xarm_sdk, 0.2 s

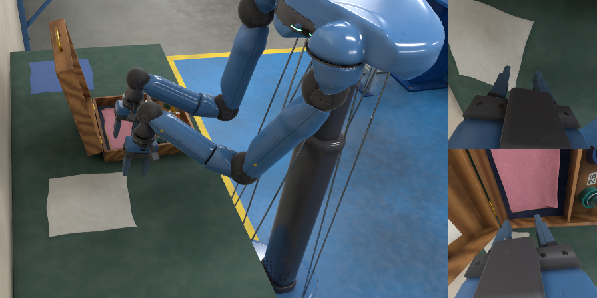R 476 -276 89, 20 -1 -98, -98 4 -20, 50. L 482 -84 91, 21 0 -98, -98 3 -21, 50. Base. Camera 713 1041 1162, -33 -70 -64, -93 34 11
right.set_servo_cartesian([475.6, -275.9, 89.1, -168.2, 0.0, -92.1])
right.set_gripper_position(456)
left.set_servo_cartesian([482.2, -84.5, 90.5, -168.1, 0.3, -91.8])
left.set_gripper_position(453)
base.move(0.0, 0.0, 0.0)

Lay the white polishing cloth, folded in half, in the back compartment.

right.set_servo_cartesian([476.9, -252.0, 89.8, -168.7, -0.1, -92.1])
left.set_servo_cartesian([484.5, -60.5, 90.2, -168.6, 0.3, -92.3])
base.move(0.1, 0.1, 0.0)
